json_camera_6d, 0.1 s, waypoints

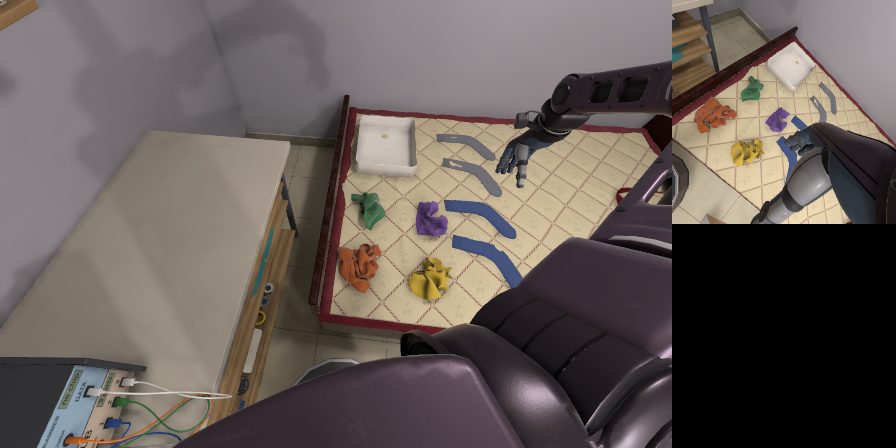R 401 -111 626, -4 87 48, 10 -48 87, 81, tips 13 -11 103, 17 89 104, 3 90 105, -10 90 102, -24 88 86. Base. Head -21 58. Camera 1600, 0 -53 -85
{"arm": {"position": [0.401, -0.111, 0.626], "rotation": [-0.994, -0.087, 0.069, 0.103, -0.479, 0.872], "gripper": 0.081, "thumb": [0.013, -0.011, 0.103], "index": [0.017, 0.089, 0.104], "middle": [0.003, 0.090, 0.105], "ring": [-0.010, 0.090, 0.102], "little": [-0.024, 0.088, 0.086]}, "base": [0.000, 0.000, 0.000], "head": [-0.373, 1.007]}

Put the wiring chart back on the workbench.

{"arm": {"position": [0.402, -0.111, 0.626], "rotation": [-0.993, -0.094, 0.073, 0.109, -0.477, 0.872], "gripper": 0.081, "thumb": [0.014, -0.009, 0.104], "index": [0.017, 0.090, 0.104], "middle": [0.003, 0.090, 0.105], "ring": [-0.010, 0.090, 0.102], "little": [-0.024, 0.087, 0.086]}, "base": [0.001, 0.000, -0.046], "head": [-0.384, 1.002]}
